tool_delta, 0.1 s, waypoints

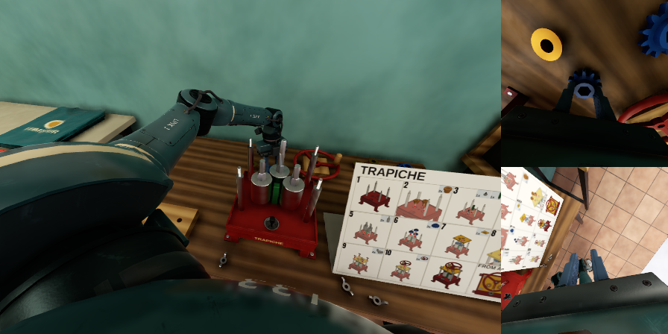R 459 197 -82, 21 97 12, 48 0 -88, 24. L 88 508 555, 7 99 -15, 94 -1 35, 35. Base. Head 42 42. Camera 542, 0 67 74, 100 0 0

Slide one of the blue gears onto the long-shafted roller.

R500500499499499500500 L495499467500500500486 B500500499 E496501
